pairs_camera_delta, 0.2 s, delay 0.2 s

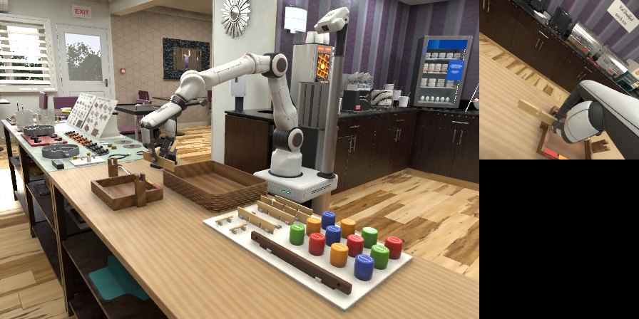R -287 -10 1140, -9 97 22, -80 6 -60, 0, tips 21 57 176, 23 76 178, 9 64 89, -14 61 79, -31 59 72. Base. Camera 1248, 3 -97 -25

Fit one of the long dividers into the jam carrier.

position x=-117 y=-10 z=+40 rotation rx=+0.0 ry=+0.5 rz=+0.9 thumb thumb_x=+2 thumb_y=+13 thumb_z=-4 index index_x=+3 index_y=-16 index_z=-6 middle middle_x=+0 middle_y=-1 middle_z=+0 ring ring_x=+0 ring_y=+0 ring_z=+0 little little_x=+1 little_y=+0 little_z=+1 | base forward=+0 left=+0 turn_left=+0.0
